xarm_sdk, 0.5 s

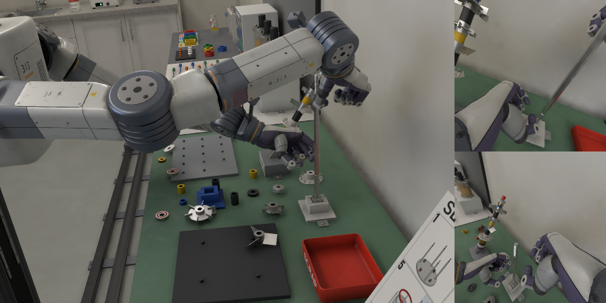R 745 -107 274, -22 38 -90, 87 50 0, 11, tips 17 28 106, 18 65 108, 6 43 74, -10 40 66, -21 39 59. L 711 -50 108, 40 -70 -59, -87 -49 0, 11, tips 18 -28 106, 17 -66 108, 6 -43 74, -10 -40 66, -21 -39 60. Camera 491 -976 612, 3 90 -43, 99 -8 -9
right.set_servo_cartesian([744.7, -106.5, 273.8, 179.8, -26.1, 119.9])
right.set_gripper_position(96)
right.move_thumb(17.4, 28.5, 106.3)
right.move_index(17.5, 65.3, 107.6)
right.move_middle(6.3, 43.4, 74.1)
right.move_ring(-10.0, 40.1, 66.4)
right.move_little(-20.9, 38.9, 59.1)
left.set_servo_cartesian([711.4, -50.3, 107.7, -179.9, -54.0, -60.6])
left.set_gripper_position(99)
left.move_thumb(17.6, -28.3, 106.4)
left.move_index(17.5, -65.5, 108.0)
left.move_middle(6.4, -43.4, 74.4)
left.move_ring(-10.0, -40.4, 65.8)
left.move_little(-21.3, -39.0, 59.6)

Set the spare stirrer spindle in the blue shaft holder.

right.set_servo_cartesian([744.6, -106.4, 274.0, 179.8, -26.2, 119.9])
right.set_gripper_position(98)
right.move_thumb(17.4, 28.2, 106.4)
right.move_index(16.9, 65.4, 107.7)
right.move_middle(6.3, 43.5, 73.6)
right.move_ring(-10.0, 40.2, 66.6)
right.move_little(-20.6, 38.8, 59.0)
left.set_servo_cartesian([720.5, -65.9, 98.5, -179.9, -54.0, -60.1])
left.set_gripper_position(100)
left.move_thumb(17.1, -28.8, 106.3)
left.move_index(16.9, -65.2, 108.1)
left.move_middle(6.4, -43.4, 74.5)
left.move_ring(-10.8, -40.3, 66.0)
left.move_little(-21.8, -38.9, 59.7)
